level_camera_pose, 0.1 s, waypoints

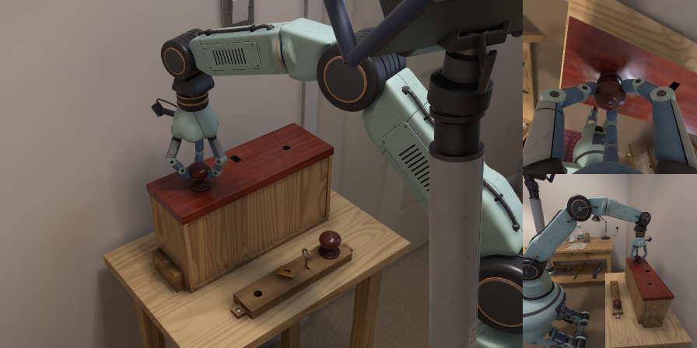R -134 703 1016, 0 100 0, 87 0 48, 40, tips 0 -28 145, 26 11 145, -22 17 145. Base. Camera 1673, -1 58 82, 100 1 0
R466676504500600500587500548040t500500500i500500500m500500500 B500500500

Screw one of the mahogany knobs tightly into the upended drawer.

R466676504500600500587500549026t500533481i458483471m534471471
